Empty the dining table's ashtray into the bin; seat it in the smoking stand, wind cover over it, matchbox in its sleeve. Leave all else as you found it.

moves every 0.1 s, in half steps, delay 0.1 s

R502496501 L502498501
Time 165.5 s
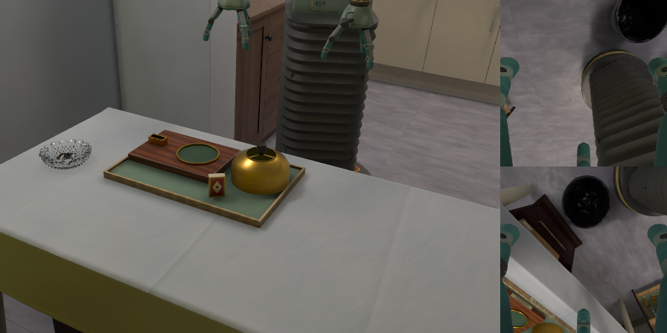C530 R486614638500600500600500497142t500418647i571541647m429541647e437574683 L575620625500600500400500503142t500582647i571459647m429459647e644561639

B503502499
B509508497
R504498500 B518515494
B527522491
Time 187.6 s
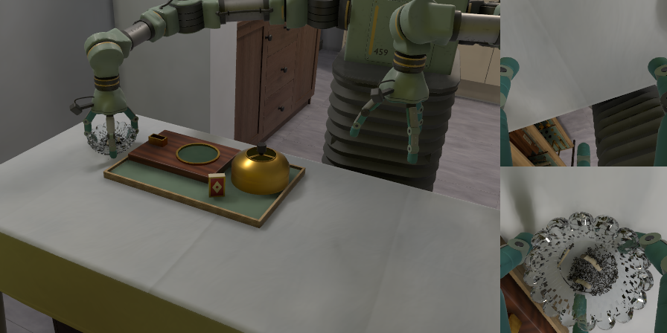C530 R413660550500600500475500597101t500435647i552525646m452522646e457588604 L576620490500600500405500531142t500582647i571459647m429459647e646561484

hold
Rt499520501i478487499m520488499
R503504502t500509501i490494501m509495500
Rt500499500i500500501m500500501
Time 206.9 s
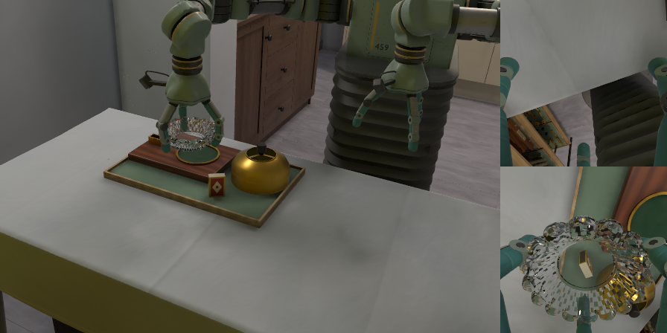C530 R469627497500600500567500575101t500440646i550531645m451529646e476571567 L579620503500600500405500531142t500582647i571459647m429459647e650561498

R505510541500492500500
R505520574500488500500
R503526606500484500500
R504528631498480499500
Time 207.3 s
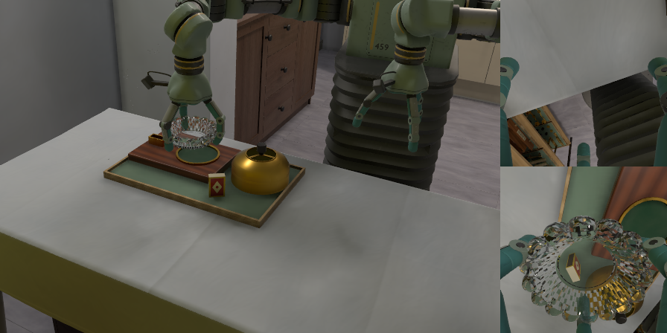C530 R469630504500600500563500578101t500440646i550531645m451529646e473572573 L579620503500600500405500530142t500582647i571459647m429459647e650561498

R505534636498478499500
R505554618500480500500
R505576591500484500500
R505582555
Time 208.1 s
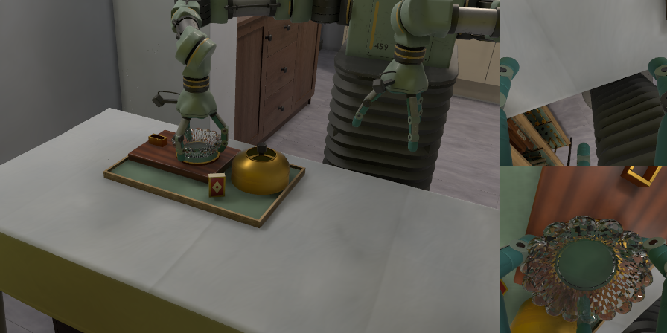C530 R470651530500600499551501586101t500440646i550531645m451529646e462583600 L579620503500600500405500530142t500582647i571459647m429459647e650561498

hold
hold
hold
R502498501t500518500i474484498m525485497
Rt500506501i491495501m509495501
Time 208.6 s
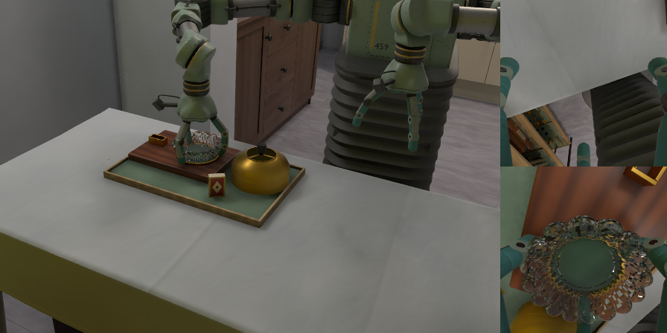C530 R470653530500600499551500586101t500440646i550531645m452529646e462584600 L579620503500600500405500531142t500582647i571459647m429459647e650561498

Rt500499500i500500501m500500501
R502494501t500499500i501501500m499501500
R502480501t500498500i501500500m499501500
R502458501t500497500i502501500m499501500
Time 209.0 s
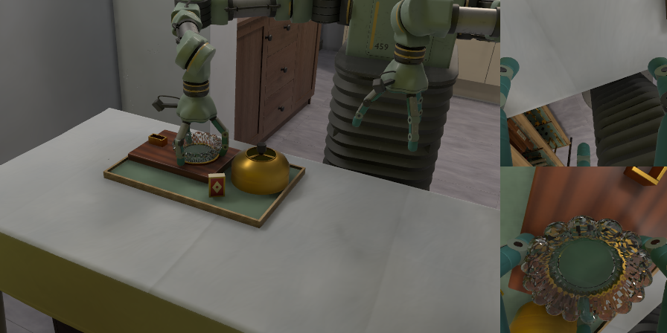C530 R470653530500600500551500586109t500436646i553533646m448531646e462584600 L579620503500600500405500531142t500582647i571459647m429459647e650561498

R503426502t500489500i510504500m489506500
R503404502t500482500i518508500m481511500
R504406500t500491501i517508500m481510499
R502424501t500496500i507503500m493504500
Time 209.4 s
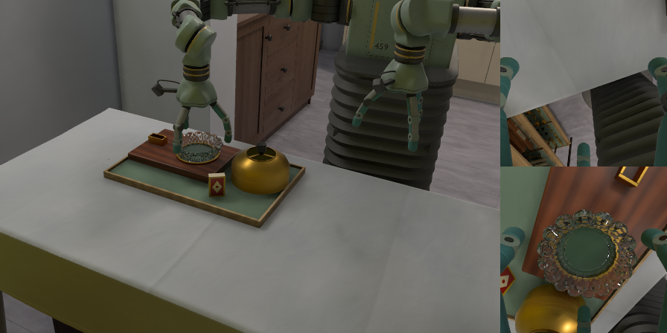C530 R470644530500600499551501586133t500424646i564538646m437537646e461580601 L579620503500600500405500531142t500582647i571459647m429459647e650561498

R502454501t500501500i498499501m502498501
Rt500501500i495497501m505497501
hold
hold
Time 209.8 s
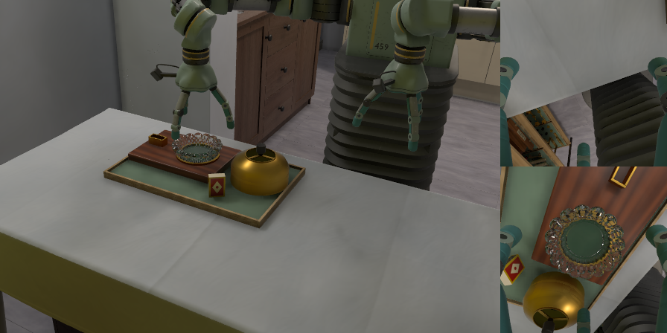C530 R470634530500600499551501586142t500421647i568539647m432540647e461576601 L579620503500600500405500530142t500582647i571459647m429459647e650561498

hold
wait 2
R515486495500498500500t500508500i493496500m507496500
R531476489t500511500i490494500m510494500
R564474475500494500500t500510500i490494500m510494500
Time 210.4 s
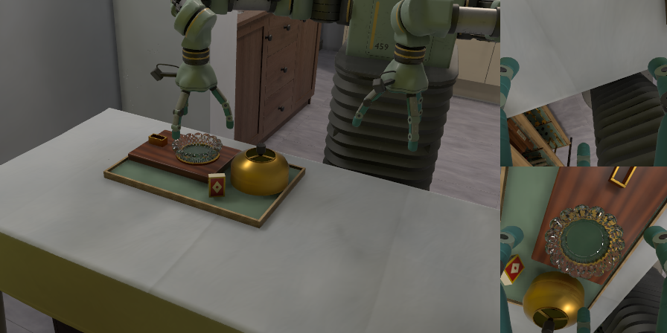C530 R470634530500600499551500586136t500424647i566538647m434538647e462576600 L579620503500600500405500531142t500582647i571459647m429459647e650561498

R593482462502490501500t500507500i491495500m510494500
R616490453502486501500t500505500i490495500m510494500
R625496450502486501500t500505500i490495500m510494500
R628498449500488500500t500506500i490494500m510494500
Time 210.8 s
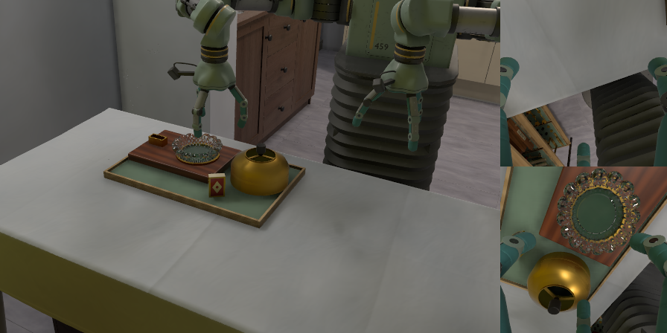C530 R483631524500600500547500589107t500436647i553531647m448530647e464575592 L579620503500600500405500530142t500582647i571459647m429459647e650561498

R622498450500488500500t500507500i490494500m510494500
R602498459501490498500t500508500i490494500m510494500
R579496470501492498500t500509500i490494500m509495500
R547496483t500509500i496497500m504498500
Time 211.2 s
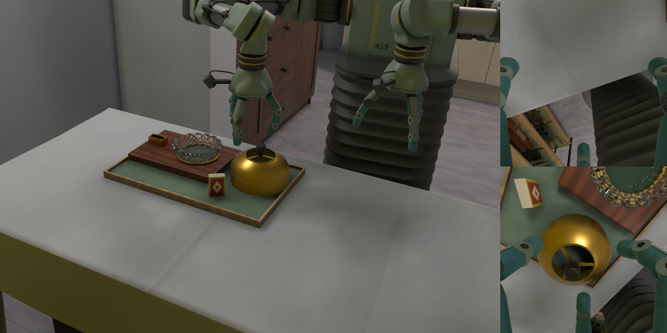C530 R501631516499600500541500591086t500443647i542524647m458524647e470575577 L579620503500600500405500530142t500582647i571459647m429459647e650561498

R523496494t500508500i496498500m504498500
Rt500507500i499499500m501500500
Rt500505499i490495498m509495498
Ri499499500m501499500
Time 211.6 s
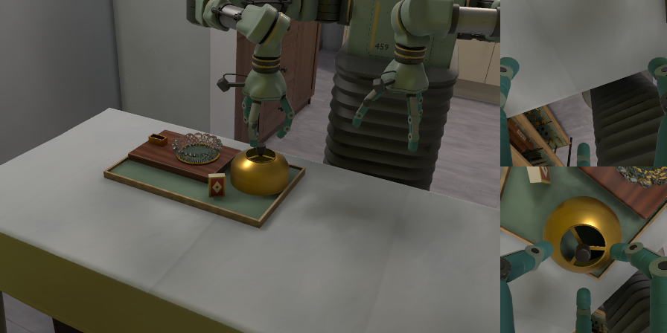C530 R508631513500600501538499592068t500455647i535520647m465520647e472575573 L579620503500600500405500531142t500582647i571459647m429459647e649561498

Rt500505499i496497499m505497499
Rt500503500i503502500m497502500
Rm498501500
R500498500
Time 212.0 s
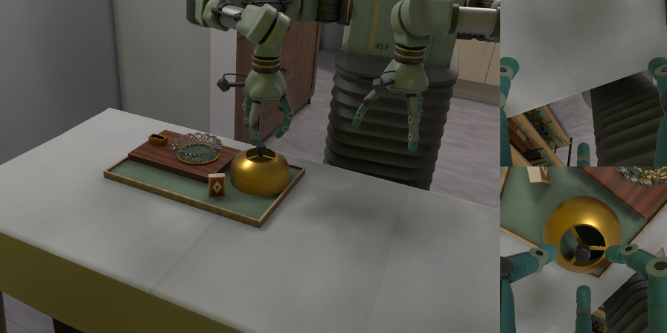C530 R508631513500600501538499592058t500460646i531518646m469518646e472575573 L579620503500600500405500531142t500582647i571459647m429459647e649561498

hold
hold
hold
hold
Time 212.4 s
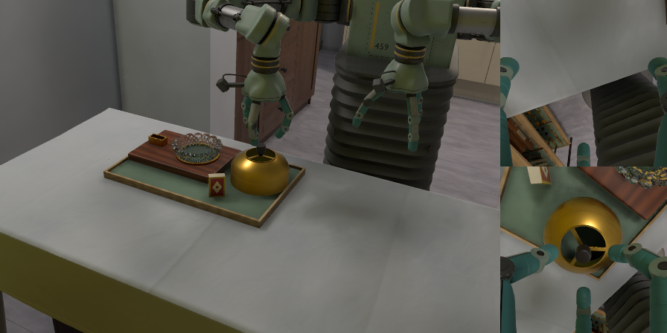C530 R508631513500600501538499592061t500461646i533519646m467519646e472575573 L579620503500600500405500531142t500582647i571459647m429459647e649561498

R504514500t500508500i494496500m507496500
R506532499497500501500t500511500i490494500m510494500
R504548500t500511500i490494500m510494500
R503548499t500511500i490494500m510494500
R502534501t500511500i490494500m510494500
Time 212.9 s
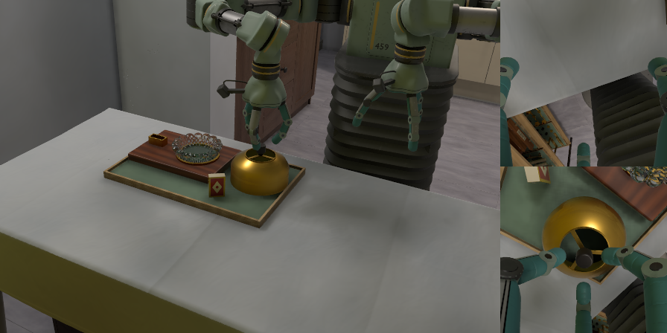C530 R509636513500600500538500592042t500471646i525515646m475514646e472578573 L579620503500600500405500531142t500582647i571459647m429459647e650561498

Rt500511500i490494500m510494500
Rt500508500m507496500
Rt500503498i495497497m505497497
Rt500507495i489494493m510494493
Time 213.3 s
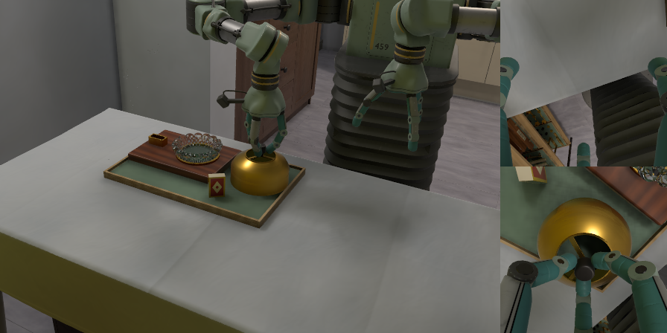C530 R508640513500600500538500592019t500483647i516509647m485508647e472580573 L579620503500600500405500530142t500582647i571459647m429459647e650561498

Rt500511493i484491490m516491490
Rm515492491
Rt500511495
Rm515493491
R502492501i484491491m516492491
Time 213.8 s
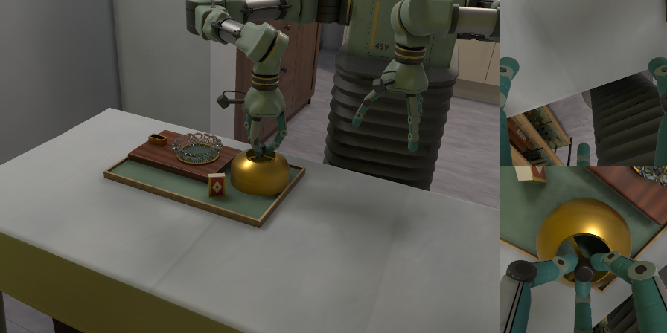C530 R508640513500600500538500592016t500484645i515508645m486507645e472581573 L579620503500600500405500530142t500582647i571459647m429459647e650561498

R502474501t500512494
R501450503500498500500i483491490
R497416505500496500500m517492490
R485392509500492500500
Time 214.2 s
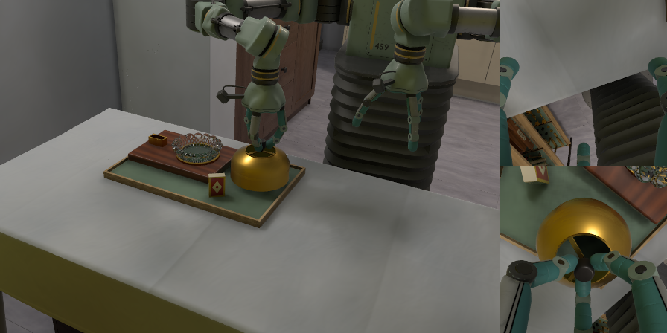C530 R508636513500600500538500593016t500484645i515508645m486507645e472579573 L579620503500600500405500531142t500582647i571459647m429459647e650561498

R453400525500478500500
R417428540502460501500
R388462552502448501500
R376482556500442500500
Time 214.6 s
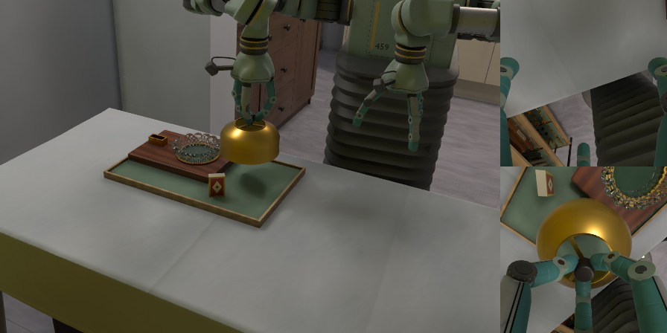C530 R502622516500600500528500596016t500484645i515508645m486507645e470569579 L580620503500600500405500531142t500582647i571459647m429459647e650561498

R372492558500440500500
R376496556500440500500
R396496547499450502500
R421496537499462502500
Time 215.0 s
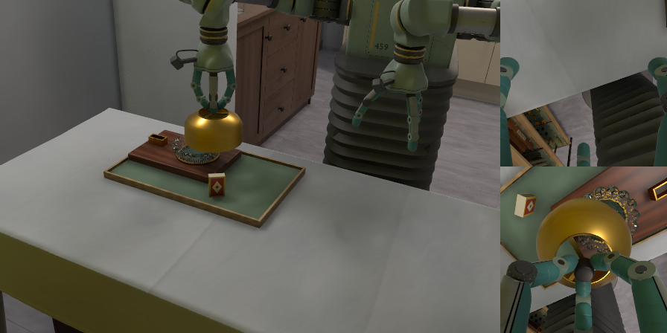C530 R480621525500600500494500600016t500484645i515508645m486507645e464567594 L579620503500600500405500531142t500582647i571459647m429459647e650561498

R454496523501476503500
hold
hold
hold
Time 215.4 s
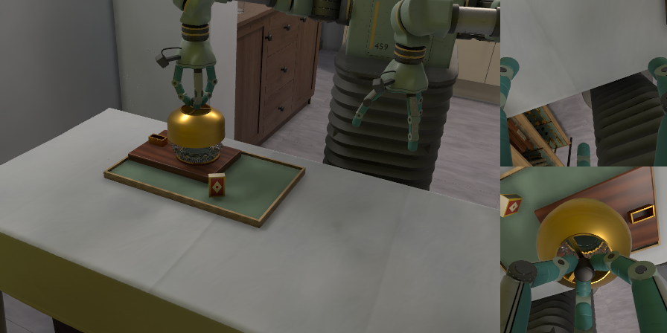C530 R470621530500600500477500597016t500484645i515508645m487507645e463567600 L579620503500600500405500531142t500582647i571459647m429459647e650561498

R503494502500500500500
hold
R503502502
R503516502
R503532502
R503546502
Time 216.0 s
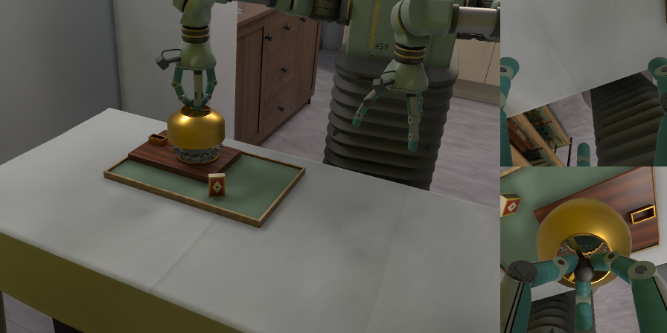C530 R470623530500600500477500597016t500484645i515508645m487507645e462567600 L579620503500600500405500530142t500582647i571459647m429459647e650561498

R503550502
R502546504
R502536504
R503528502
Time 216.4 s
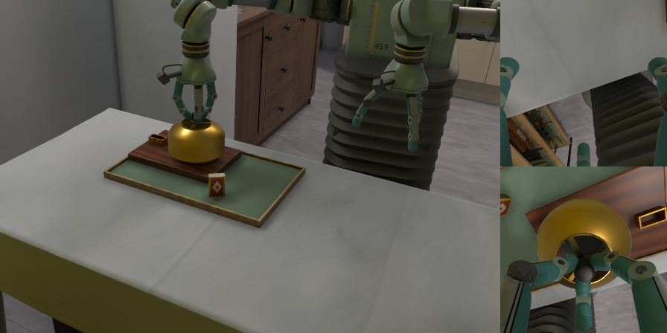C530 R470631530500600500477500597016t500484645i515508645m487507645e462571600 L579620503500600500405500531142t500582647i571459647m429459647e650561498

R503518502
hold
hold
hold
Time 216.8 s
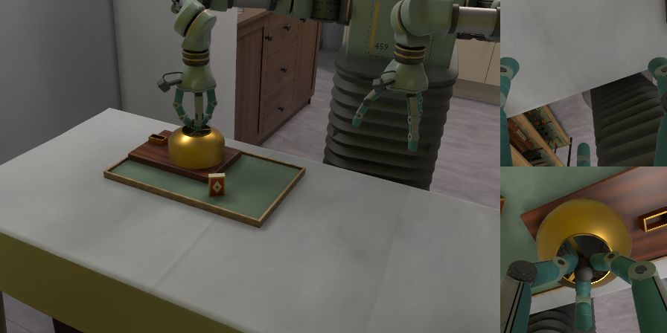C530 R470635530500600500477500597016t500484645i515508645m487507645e462573600 L579620503500600500405500531142t500582647i571459647m429459647e650561498

hold
Rt500506497i491495495m509496495
R502494501t500501500i499500500m501500500
Rt500498500i501501500m499501500
R502490501t500497500i502501500m498501500
R504476500t500496500i503501500m497501500
R507462493499504497500t500492500i507504500m492505500
R521458464502518494500t500484501i514508501m485509501
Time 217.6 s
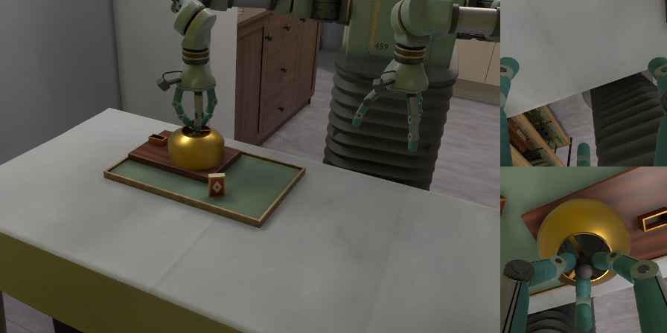C530 R470634530500600500477500597021t500481645i517510646m484509646e462573600 L579620503500600500405500530142t500582647i571459647m429459647e650561498

R537464428503532488500t500480501i518511501m481511501
R552476398506546483500t500484501
R558488383509552479500m492505500
R562496378511556479500
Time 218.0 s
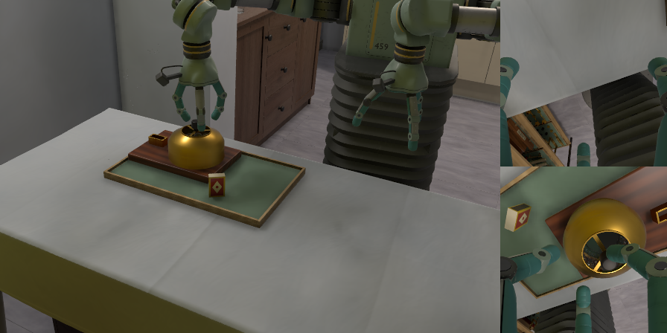C530 R474628520506600501492500600062t500460647i534519647m466519647e465571590 L579620503500600500405500531142t500582647i571459647m429459647e650561498

R562504381510554480500
R554532397510548485500
R545562419508538488500
R529574452505524492500
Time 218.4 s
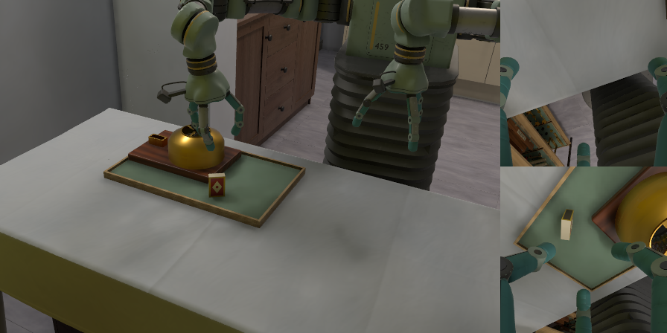C530 R484629500518598504522492597069t500457647i537521647m463521647e475573569 L579620503500600500405500530142t500582647i571459647m429459647e650561498

R514568478
R505542496
hold
R503502502
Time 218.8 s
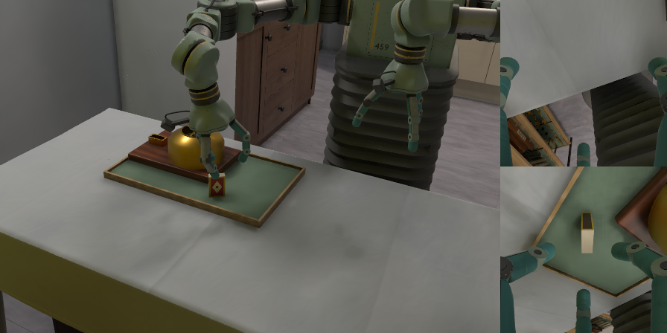C530 R487641494523597505532488594069t500457647i537521647m463521647e480580562 L579620503500600500405500531142t500582647i571459647m429459647e650561498

hold
hold
hold
R502508504t500509500i493496500m507496500
R503520507499498502500t500512500i489494500m510494500
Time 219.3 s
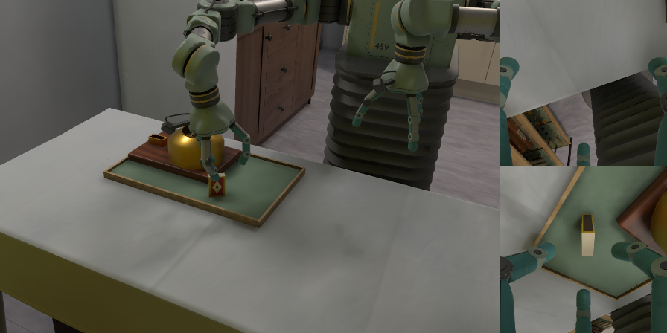C530 R487641494523597504532489594069t500457647i537521647m463521647e480580562 L579620503500600500405500531142t500582647i571459647m429459647e650561498

R502532508t500512500i489494500m510494500
R503538507t500512500i489494500m511494500
R504538505t500512500i489493500m511494500
R502534504t500513500i489493500m511494500
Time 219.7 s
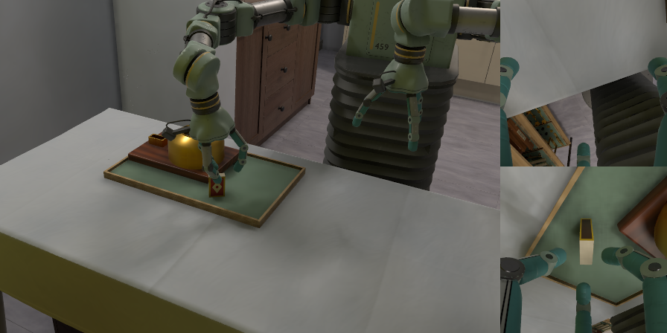C530 R487646494522597504531489594042t500472647i525515647m474515647e479583563 L579620503500600500405500530142t500582647i571459647m429459647e650561498

R503520502t500512500i489493500m511494500
Rt500503499i496498498m503498499
R503500502t500505497i492496496m507496496
Rt500507496i490493494m509495495
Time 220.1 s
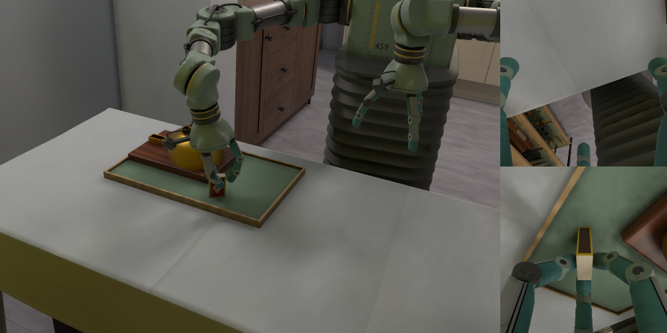C530 R487651494522597504531489594017t500485647i515509647m486508647e480586563 L579620503500600500405500531142t500582647i571459647m429459647e650561498

Ri492494496
R503494502i493493496m505497498
R503476502t500504499i496495498m501499500
R502452504m501499499
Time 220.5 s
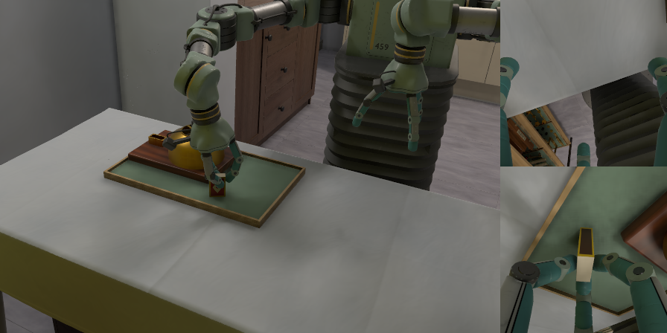C530 R487651494522597504531489594012t500485646i513509646m489506644e480586563 L579620503500600500405500531142t500582647i571459647m429459647e650561498

R501416503t500504498
R502388504i496494497
R500366507
R493364515500504500500
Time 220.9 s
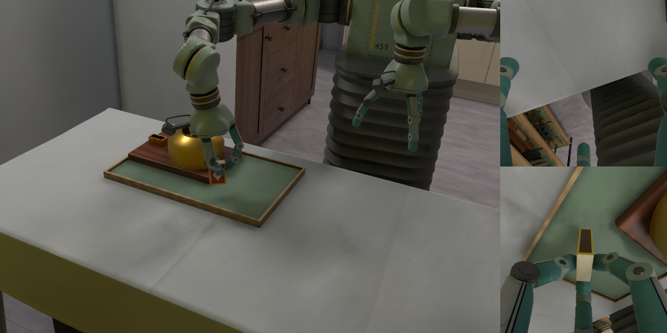C530 R487640495522597504531489594013t500485646i513508646m489506644e479580563 L579620503500600500405500531142t500582647i571459647m429459647e650561498

R470388540500514500500
R445420567501526498500
R424454592499536497500
R414478604499540497500
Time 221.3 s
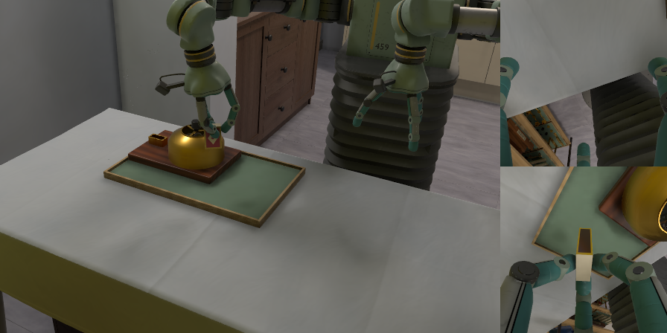C530 R483621499522598502537490592013t500485646i514508646m489506644e476569569 L580620503500600500405500530142t500582647i571459647m429459647e650561498

R409490608499542497500
R409496608500542496500
R409498608499542494500
R409498608499542494500
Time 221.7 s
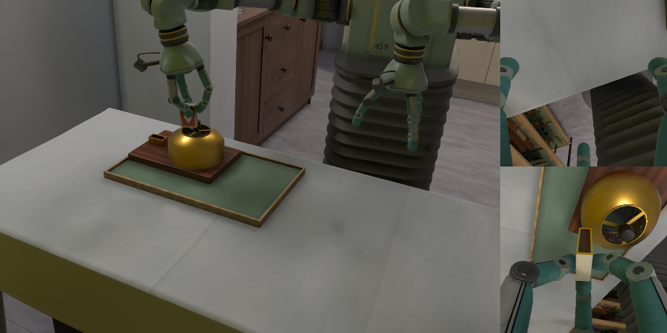C530 R468619517524597496558489581013t500485646i514508646m489506644e466570589 L579620503500600500405500531142t500582647i571459647m429459647e650561498

R409500608499540494500t500505498i497494498
R414510604500540493500
R433542583502532494500
R454576556502522497500
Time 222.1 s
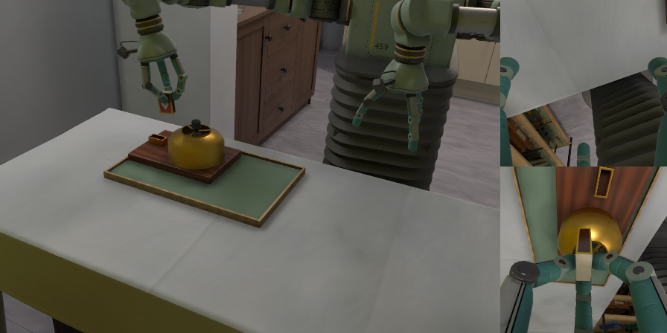C530 R452619534526596489575487565013t500485646i514508646m489506644e461572607 L579620503500600500405500530142t500582647i571459647m429459647e650561498

R479588529
R492576512
R500546504
hold
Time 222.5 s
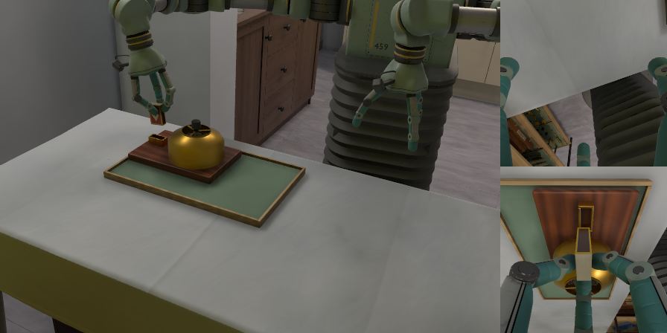C530 R446632541526596488581485557013t500485646i514507647m489506644e460578613 L579620503500600500405500531142t500582647i571459647m429459647e650561498

hold
hold
hold
R503498502497500501500
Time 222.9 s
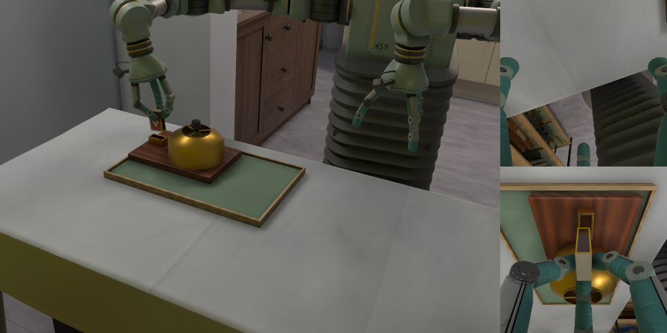C530 R446635542526596488581485557013t500485646i514507647m489506644e460579614 L579620503500600500405500530142t500582647i571459647m429459647e650561498

R504502505493500500500
R503504509487502501500
R502506511484502502500
R501506513483502504500
